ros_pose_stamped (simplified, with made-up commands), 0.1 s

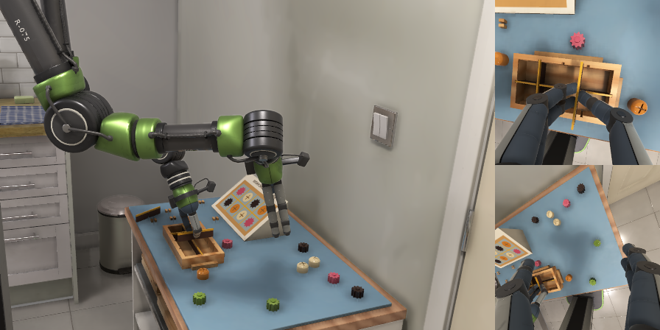R 628 -205 249, 25 23 -94, 0 -97 -24, 126, tips 0 -75 146, 12 74 147, -12 74 147. L 459 28 78, 23 23 -95, 32 -94 -14, 0, tips 0 7 144, 12 -6 146, -12 -7 146. Base. Camera 441 -1228 683, 11 94 -31, 99 -10 5
right_pose: {position: {x: 0.6284, y: -0.2048, z: 0.2488}, orientation: {x: -0.985, y: 0.014, z: -0.125, w: 0.120}}
right_gripper: {position: 0.1261}
right_thumb: {thumb_x: 0.0000, thumb_y: -0.0748, thumb_z: 0.1456}
right_index: {index_x: 0.0115, index_y: 0.0736, index_z: 0.1467}
right_middle: {middle_x: -0.0115, middle_y: 0.0736, middle_z: 0.1467}
left_pose: {position: {x: 0.4594, y: 0.0280, z: 0.0783}, orientation: {x: -0.974, y: -0.153, z: -0.135, w: 0.095}}
left_gripper: {position: 0.0000}
left_thumb: {thumb_x: 0.0000, thumb_y: 0.0070, thumb_z: 0.1438}
left_index: {index_x: 0.0115, index_y: -0.0062, index_z: 0.1465}
left_middle: {middle_x: -0.0115, middle_y: -0.0067, middle_z: 0.1459}
base: {forward: 0.0000, left: 0.0000, turn_left: 0.000}

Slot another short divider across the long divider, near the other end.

right_pose: {position: {x: 0.6285, y: -0.2049, z: 0.2489}, orientation: {x: -0.985, y: 0.013, z: -0.125, w: 0.120}}
left_pose: {position: {x: 0.4628, y: 0.0204, z: 0.0717}, orientation: {x: -0.973, y: -0.161, z: -0.138, w: 0.095}}
left_thumb: {thumb_x: 0.0000, thumb_y: -0.0170, thumb_z: 0.1297}
left_index: {index_x: 0.0115, index_y: 0.0162, index_z: 0.1340}
left_middle: {middle_x: -0.0115, middle_y: 0.0135, middle_z: 0.1351}
base: {forward: 0.0000, left: -0.0001, turn_left: 0.000}
